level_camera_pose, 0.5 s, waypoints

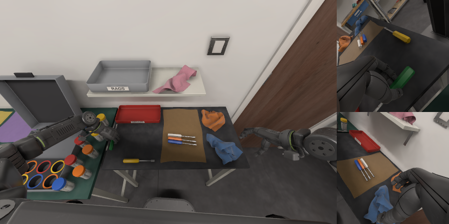R 319 465 209, -22 97 -9, -34 1 94, 64, tips 13 1 104, 18 78 105, 3 78 105, -10 78 102, -24 79 90. L -325 671 321, -14 99 2, -98 -14 13, 16, tips 14 -25 104, 18 -54 105, 4 -52 105, -11 -49 102, -23 -50 92. Base. Camera 708, 0 78 63, 100 0 0
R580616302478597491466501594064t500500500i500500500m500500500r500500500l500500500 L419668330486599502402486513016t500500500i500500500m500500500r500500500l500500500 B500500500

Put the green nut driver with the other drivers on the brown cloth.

Rm500501500 L457657329490599500410490458001t501484495i500508498m500506498r500501499
